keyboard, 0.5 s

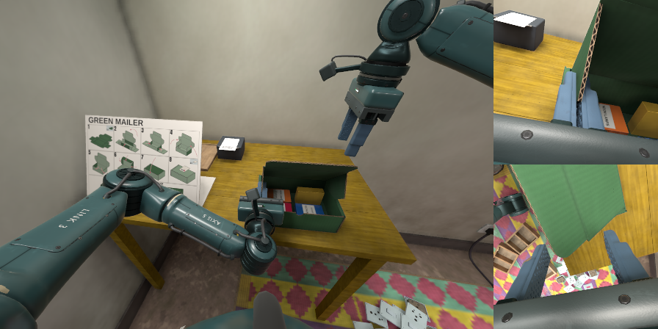R 226 173 329, -4 100 4, 23 -3 97, 60. L 47 346 370, 12 8 99, 99 0 -12, 2. Base. Camera 1234, 0 58 81, 100 0 0

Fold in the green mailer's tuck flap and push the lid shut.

R> a82 f21 w34 k2 q5 l1 L> x2
